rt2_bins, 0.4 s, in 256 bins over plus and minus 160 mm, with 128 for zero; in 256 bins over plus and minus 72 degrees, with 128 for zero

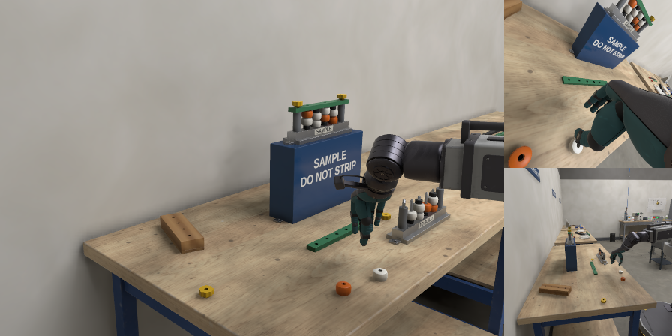R 598 154 98, 0 -1 -100, 82 -57 1, 44, tips 15 18 122, 21 77 123, 4 77 123, -13 77 120, -28 79 107. Base. Camera -78 921 526, 79 -55 -27, -58 -82 0

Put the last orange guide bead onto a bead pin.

0 101 187 106 128 127 122 134 128 128 128 128 128 128 128 128 128 128 128 128 128 128 128 128 128 128
